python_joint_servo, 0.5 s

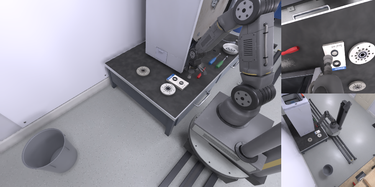R joints 20 27 -2 128 2 25 -23, 396 -135 411, 0 0 -100, 0 100 0, 40. Torso joints 42. Base. Camera 125 598 1101, 46 -43 -77, -70 -71 -2
arm.servo_j([0.349, 0.472, -0.032, 2.238, 0.027, 0.433, -0.402])
arm.gripper.move(0.040)
torso.move(0.042)
base.move(0.000, 0.000, 0.000)

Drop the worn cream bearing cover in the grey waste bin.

arm.servo_j([0.133, 0.625, -0.030, 1.952, 0.033, 0.565, -0.185])
